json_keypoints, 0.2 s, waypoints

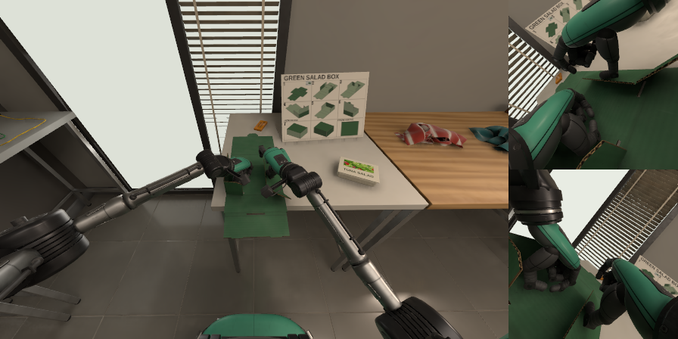R 588 -38 917, 56 26 -78, 70 35 62, 30, tips 14 16 108, 16 79 109, 6 43 74, -10 40 66, -21 39 59. L 563 33 858, 13 -8 -99, -82 55 -15, 0, tips 17 -37 105, 18 -59 108, 6 -44 74, -10 -40 66, -21 -39 60. Base. Head 0 39. Camera 116 -2 1341, 72 0 -69, 0 -100 0
{"right": {"points": [520.6, -69.0, 1011.4, 570.8, -46.2, 901.9, 606.0, -28.9, 933.1], "thumb": [14.1, 16.2, 108.4], "index": [15.5, 79.3, 108.8], "middle": [6.4, 43.4, 74.1], "ring": [-10.0, 40.0, 65.6], "little": [-21.3, 39.4, 59.2]}, "left": {"points": [547.2, 42.9, 976.8, 554.4, 38.6, 856.6, 570.9, 27.7, 859.7], "thumb": [17.3, -37.0, 104.7], "index": [18.2, -58.7, 108.2], "middle": [6.4, -43.6, 74.0], "ring": [-9.8, -40.0, 65.8], "little": [-21.4, -39.1, 59.6]}, "base": [0.0, 0.0, 0.000], "head": [-0.002, 0.680]}

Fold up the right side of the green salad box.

{"right": {"points": [523.9, -64.3, 995.3, 569.5, -42.8, 882.1, 613.2, -22.3, 920.4], "thumb": [27.6, 5.5, 109.7], "index": [15.3, 79.4, 108.8], "middle": [6.3, 43.5, 73.9], "ring": [-10.0, 40.0, 66.0], "little": [-21.1, 39.4, 59.3]}, "left": {"points": [548.9, 43.6, 959.5, 553.6, 40.4, 839.1, 572.5, 27.9, 842.3], "thumb": [21.3, -32.0, 109.7], "index": [18.2, -56.8, 108.2], "middle": [6.4, -43.6, 74.1], "little": [-21.5, -39.1, 59.6]}, "base": [0.1, 0.0, 0.000]}
